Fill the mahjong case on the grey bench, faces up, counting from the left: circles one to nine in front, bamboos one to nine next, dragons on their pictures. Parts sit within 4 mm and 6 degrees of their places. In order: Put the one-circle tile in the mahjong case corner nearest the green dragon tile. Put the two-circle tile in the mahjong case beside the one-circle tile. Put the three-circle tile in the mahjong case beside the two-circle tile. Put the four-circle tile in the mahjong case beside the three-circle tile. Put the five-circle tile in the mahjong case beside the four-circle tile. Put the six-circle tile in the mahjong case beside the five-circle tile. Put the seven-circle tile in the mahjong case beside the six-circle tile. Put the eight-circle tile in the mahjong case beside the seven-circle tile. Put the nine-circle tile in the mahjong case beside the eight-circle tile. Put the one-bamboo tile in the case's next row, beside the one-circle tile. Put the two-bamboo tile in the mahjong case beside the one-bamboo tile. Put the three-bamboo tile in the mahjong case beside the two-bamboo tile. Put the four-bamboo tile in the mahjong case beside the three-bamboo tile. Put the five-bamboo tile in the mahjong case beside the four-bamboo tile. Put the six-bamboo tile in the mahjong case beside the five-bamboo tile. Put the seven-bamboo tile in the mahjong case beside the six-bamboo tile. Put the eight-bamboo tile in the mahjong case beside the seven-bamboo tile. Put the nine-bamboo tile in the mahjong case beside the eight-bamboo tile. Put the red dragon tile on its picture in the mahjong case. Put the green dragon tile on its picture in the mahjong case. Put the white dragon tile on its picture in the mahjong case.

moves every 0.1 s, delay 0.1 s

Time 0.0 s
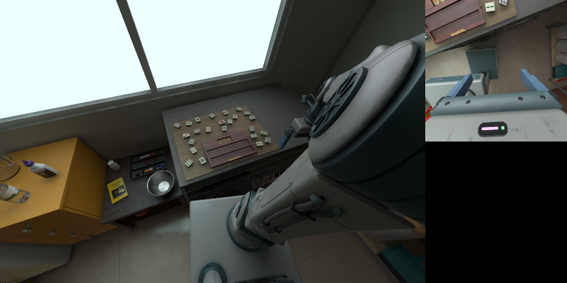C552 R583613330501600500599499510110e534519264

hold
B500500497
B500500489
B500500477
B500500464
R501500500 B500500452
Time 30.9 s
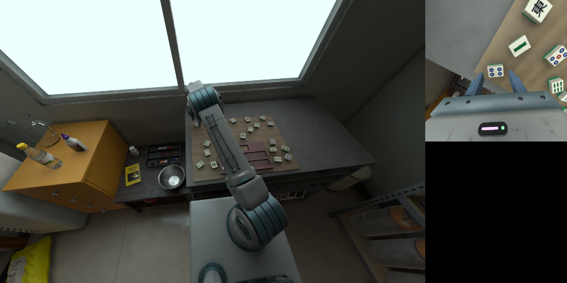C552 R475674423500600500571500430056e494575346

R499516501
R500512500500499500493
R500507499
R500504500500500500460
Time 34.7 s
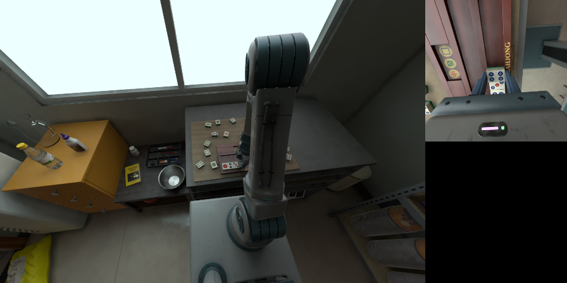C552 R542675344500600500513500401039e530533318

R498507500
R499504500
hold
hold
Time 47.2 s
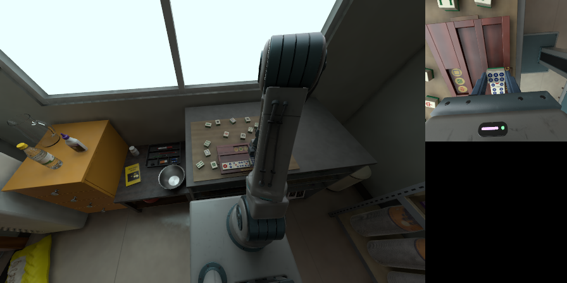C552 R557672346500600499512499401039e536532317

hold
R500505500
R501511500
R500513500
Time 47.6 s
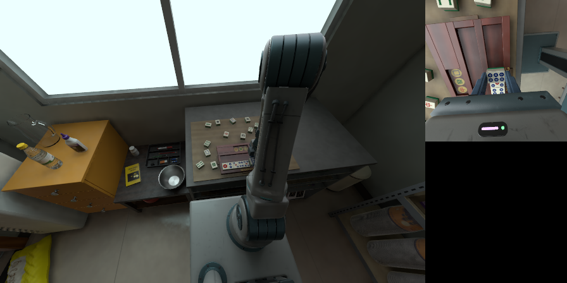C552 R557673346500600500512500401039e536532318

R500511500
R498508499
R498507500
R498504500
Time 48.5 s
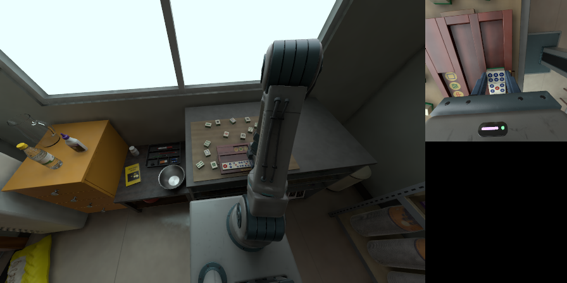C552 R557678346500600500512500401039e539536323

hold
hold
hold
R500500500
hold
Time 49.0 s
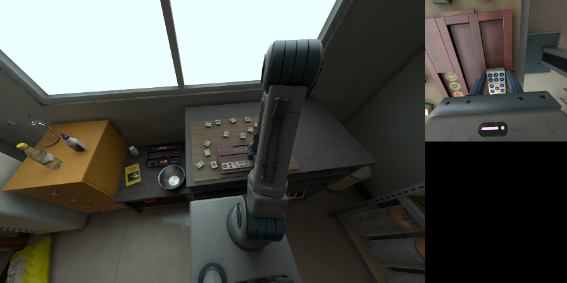C552 R557679346500600500512500401046e540536323

R500494500
R500484500
R499478506500499500504
R496478517500497500500
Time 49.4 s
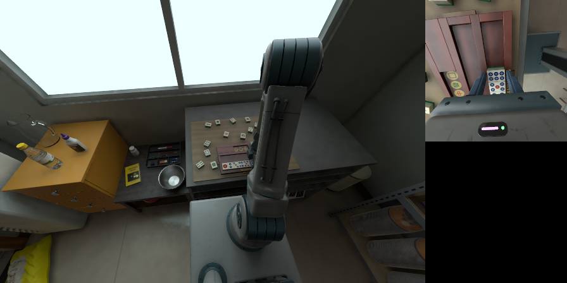C552 R557676346500600500512500401046e538534320

R493485535500495500503
R489493552500493500500
R486499563500491500503
R485500568500490500500
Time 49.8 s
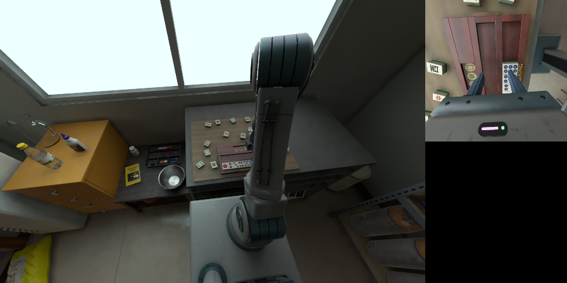C552 R554669358500600500519500402053e531534320

R485499568500490500500
R486499568501490500500
R486500568501490501500
R486500568501490501500
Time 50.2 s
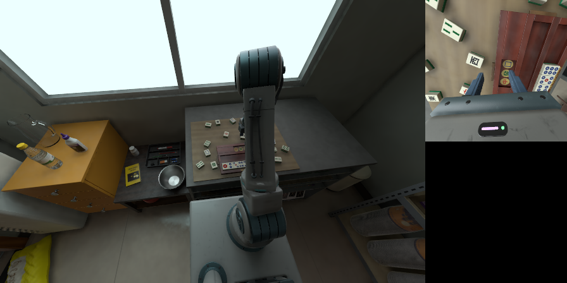C552 R548669385500600499532499405056e526543332

R486500567500491500500
R485501567501490500500
R486504563501491500500
R489507556501492500500
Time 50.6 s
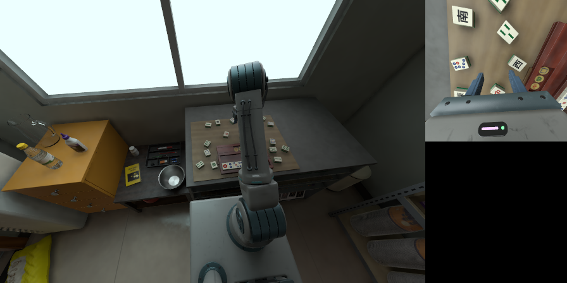C552 R543670413500600499545499410056e525557344

R491509544501494500500
R494508530501496500500
R497505517501498500500
hold
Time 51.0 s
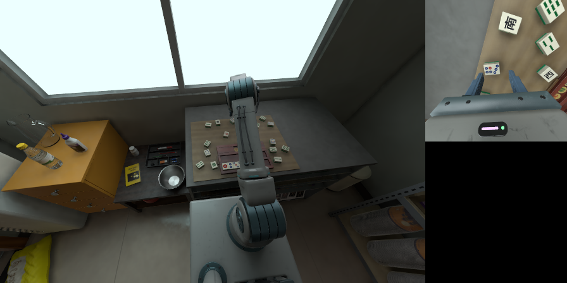C552 R539673431500600499552499415056e525572354

hold
hold
R499508501500499500500
R498516503
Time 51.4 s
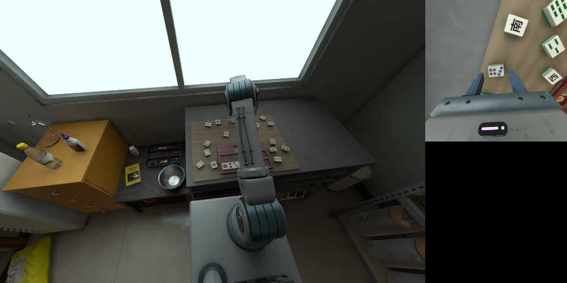C552 R539673433500600500553500415056e525574355

R499518502
R500513501500500500493
R500507500
R500504500500500500460
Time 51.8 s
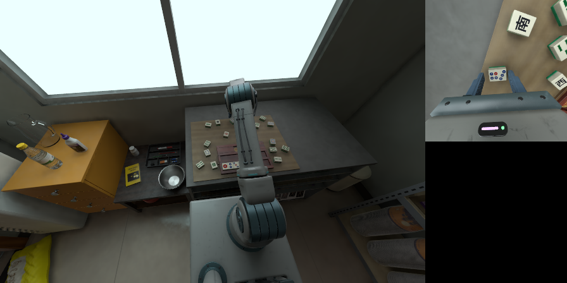C552 R538679433500600500554499416049e525578356

R500501501500500500460
R500500500500500500490
R500500500500500500490
R500498500501500500490
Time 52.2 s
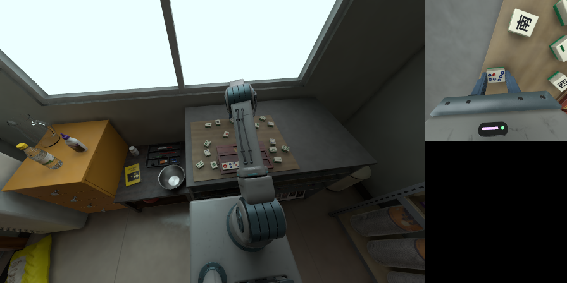C552 R538680433500600500554499416039e525579357

R500487500
R500475498500499501500
R503472490500492500500
R507478480500483500500e501471486
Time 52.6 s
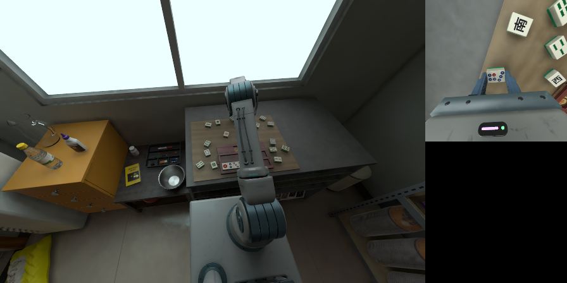C552 R538674433500600500555500416039e525575355

R511485466500470500500
R514489456500460500500
R516493449500455500500
R517497448499454500500
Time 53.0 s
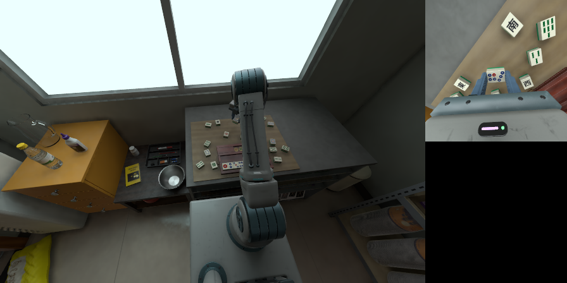C552 R543668419500600501586501448039e528561348

R517500448499454499500
R517501448500454499500
R516500448500454500500
R516499449499454500500
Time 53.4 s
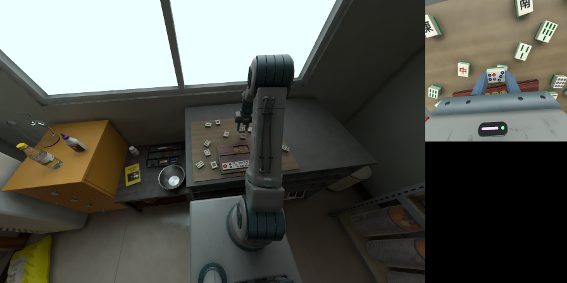C552 R549668398500600501600500510039e537548337

R517500449499454500500
R517500449500454500500
R517500448500454500500
R516500448500454499500
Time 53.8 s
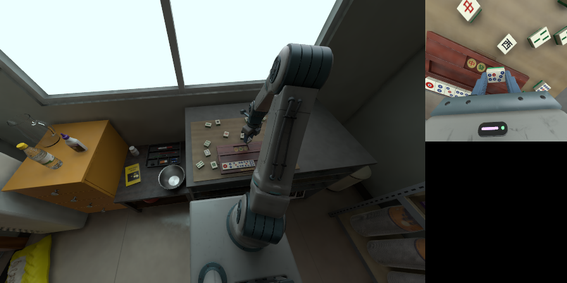C552 R555668377500600500574500567039e547539326

R516500448499454499500
R516501450499455500500
R515504455499459500500
R513508462500466500500
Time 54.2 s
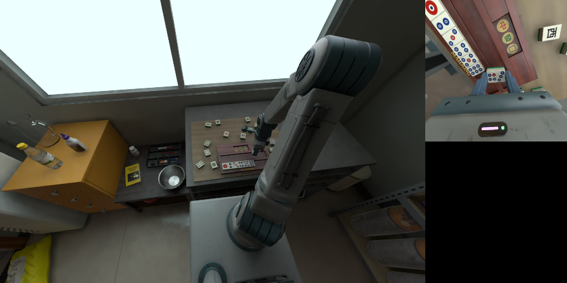C552 R562668357500600500520500598039e555533314

R509508473500475500500
R505507482499484500500
R503506492
R501505497500498500500
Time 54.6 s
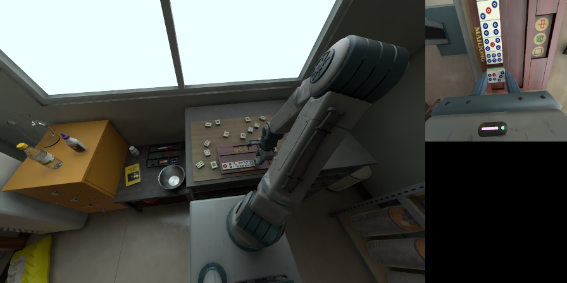C552 R565671347500600500488500599039e560532309

R500503500
hold
hold
hold
R498505501
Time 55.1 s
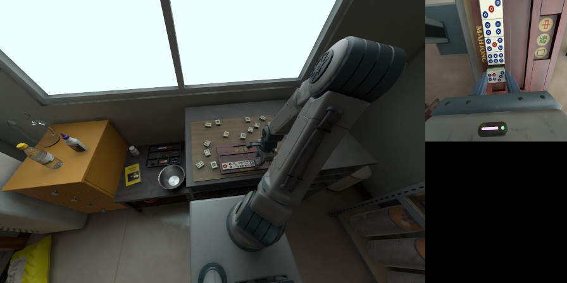C552 R565672346500600500488500599039e561532310

R496511501
R496513501
R498511500
R499508499
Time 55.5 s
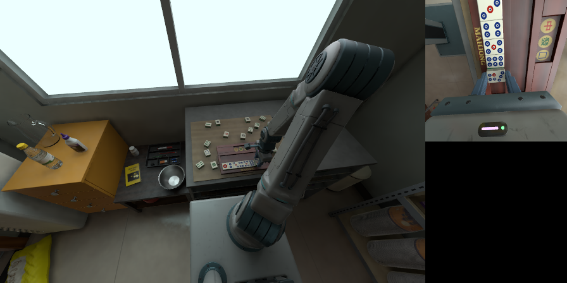C552 R564676347500600500488500599039e561534314

R498507500
R498504500
hold
hold
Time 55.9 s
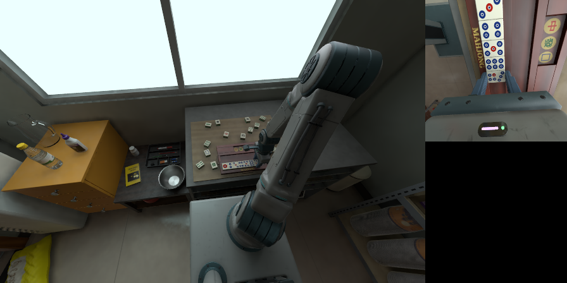C552 R563678347500600500488500599039e560536317

R499501500500500500510
R499501500500500500507
hold
hold
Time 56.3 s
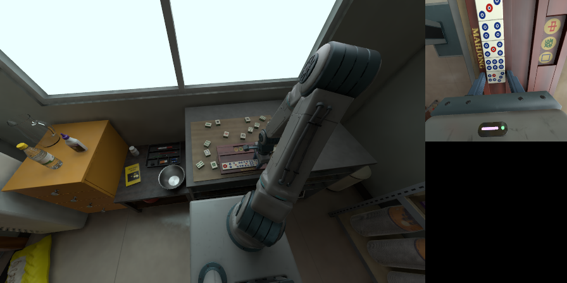C552 R563679347500600500488500599046e560536317

R500494499
R500485499
R503478505500504500504
R508479516500511500500
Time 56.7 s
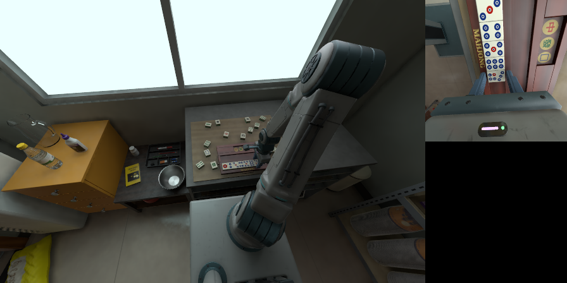C552 R563676346500600500488500599046e560534314

R516485532500521500505
R524493547500532501500
R529498557500540501503
R531500561500542500500
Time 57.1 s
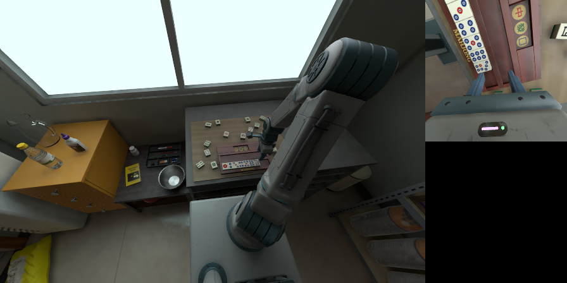C552 R569670358500600500515500599052e561534314

R530500561500542500500
R530499560500542500500
R531499560500542500500
R531500561500542500500
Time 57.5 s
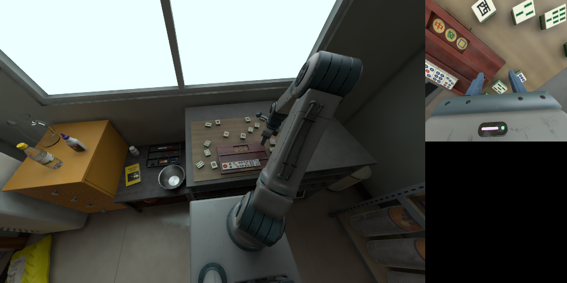C552 R581670382500600500567501574055e563544326

R531501561501542499500
R532501561501542499500
R529503557501539500500
R526507550500535500500
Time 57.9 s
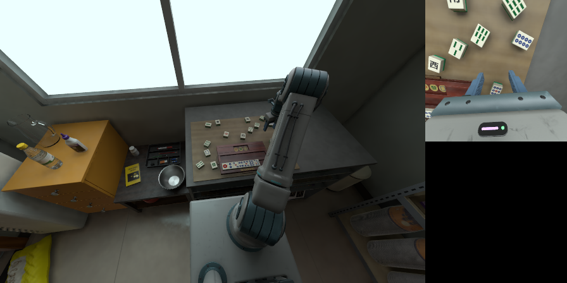C552 R594670406500600500597500524055e564559341

R520509539500527500500
R514508527501518499500
R509505515501510499500
R504502506501505500500
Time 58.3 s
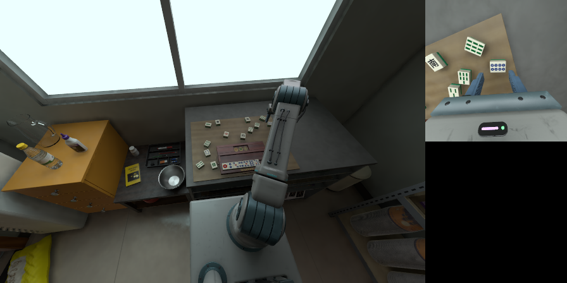C552 R603673422500600499599500485055e566577350

hold
hold
hold
R500508500
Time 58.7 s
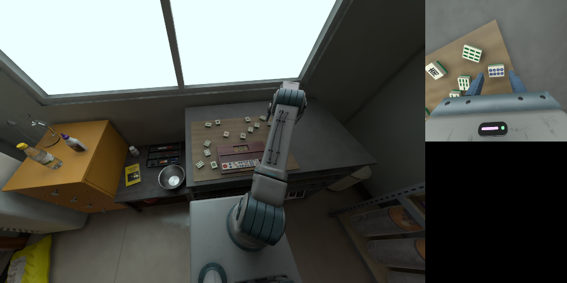C552 R604674424500600500598500480055e567579351

R501515499500501500500
R501517499
R501513500500501500493
R500507500
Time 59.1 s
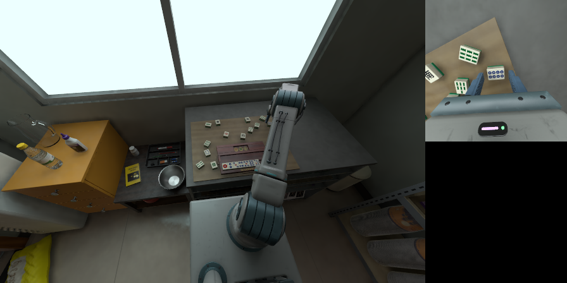C552 R604678423500600500598500479055e567582352

R500503500500500500460
R500501500500500500460
R500501500500500500490
R499501500500500500490
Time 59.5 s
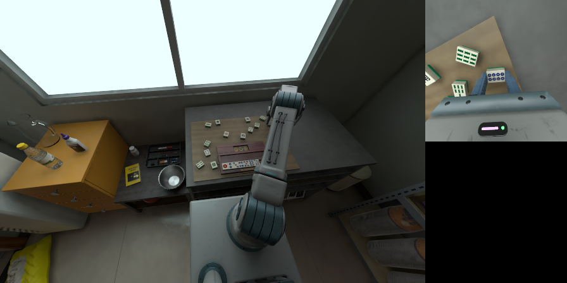C552 R604680424500600500598500479039e567583353

R499498500500500500490
R499487500
R499475498
R496472489500505499500
R491478477500510500500
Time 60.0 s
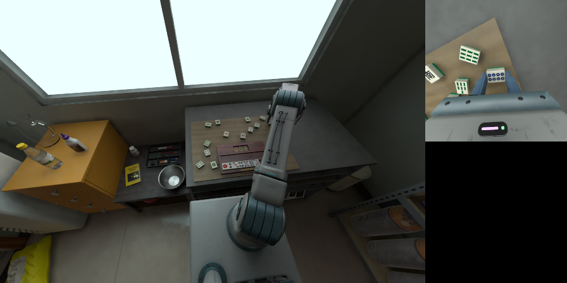C552 R603676423500600500598500479039e567580351

R484485461500518500500
R479488449500524500500
R476493442499527500500
R476497440499528501500
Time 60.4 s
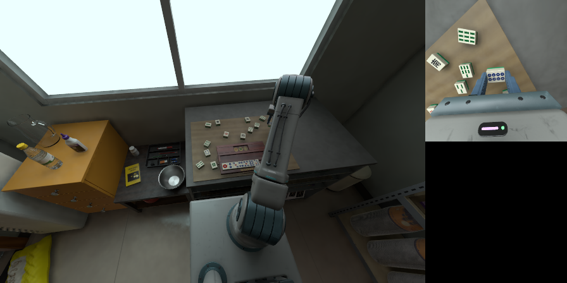C552 R598669410500600501591500458039e560562344

R476501440499528501500
R475501440499528501500
R475500440499527500500
R476500441499527500500
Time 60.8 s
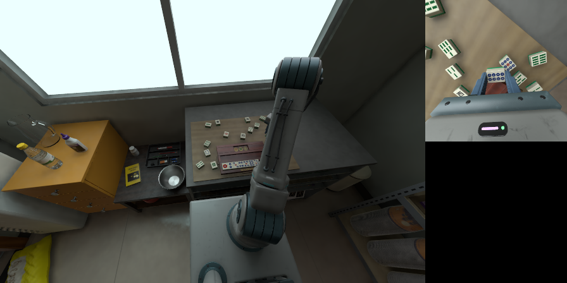C552 R588668386500600500568500427039e552547334

R476500441499527500500
R476501442499527501500
R478504447499525501500
R482507456499521500500
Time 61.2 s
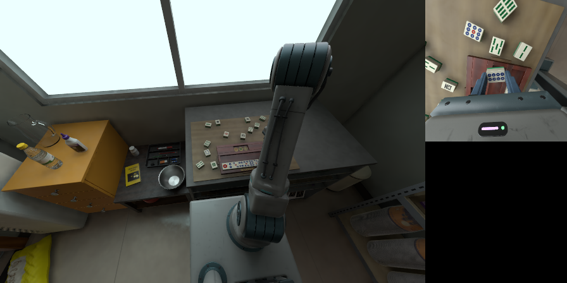C552 R578668362500600500536500407039e545536323

R488508469499515500500
R492508480500509500500
R496506491500504500500
R499505497
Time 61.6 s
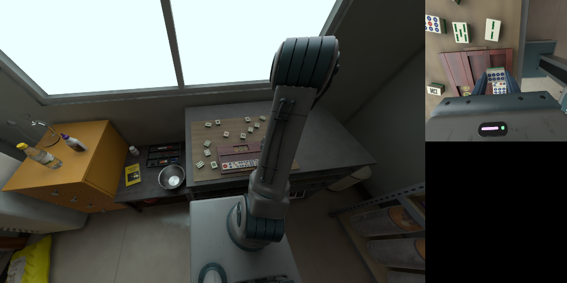C552 R573671349500600500514500401039e544533319

hold
R500501500
hold
hold
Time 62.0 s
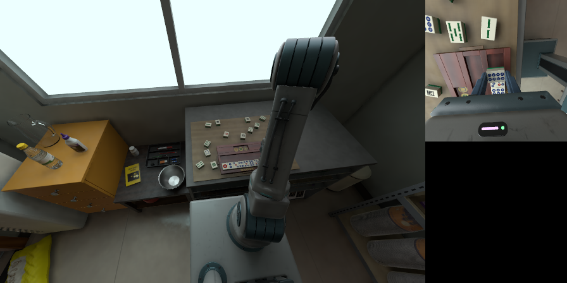C552 R572672348500600500513500401039e544534319

hold
R500506499
R500511499
R500513499
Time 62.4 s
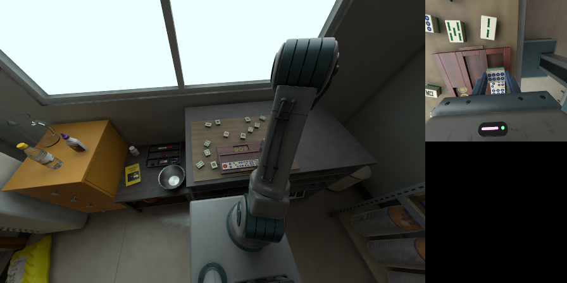C552 R572674348500600500513500401039e544534320

R500511500
R498509499
R498507500
R498504500
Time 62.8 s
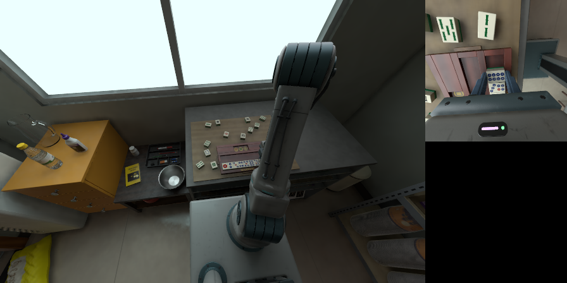C552 R572678347500600500513500401039e547537323

hold
hold
R500501500500500500510
R500501500500500500507
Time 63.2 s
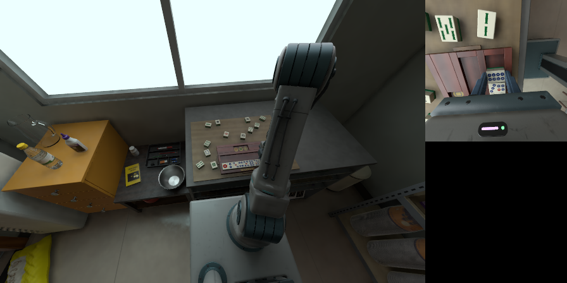C552 R571678347500600500513500401039e547537324

hold
hold
R500498500
R500490500
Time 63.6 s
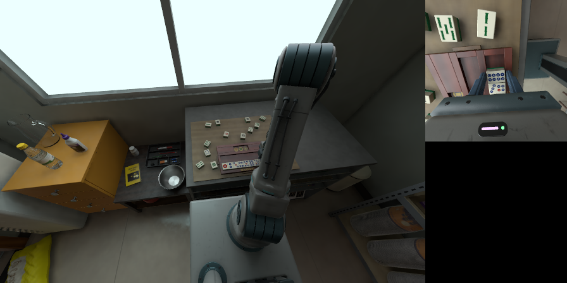C552 R571679347500600500513500401046e547537324

R501481501
R506478509500502500500
R513482520500504500505
R524490537500507500500
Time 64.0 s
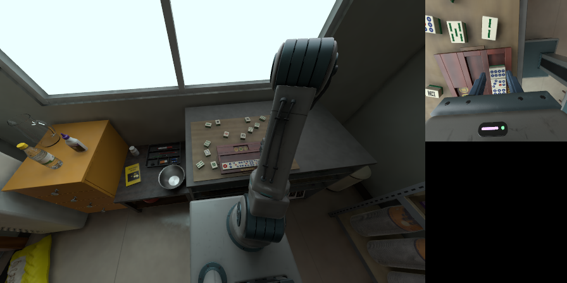C552 R573672350500600500511500401046e544534320

R532496548500509501500
R537500555500510501500
R537502555500510500500
R532506549500509499500
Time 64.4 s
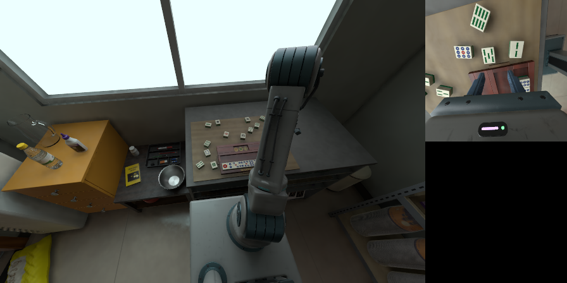C552 R586670368499600500499500400051e545540328

R527509542500507499503
R520509530500505500500
R513506519501503500500
R506503509501502500500
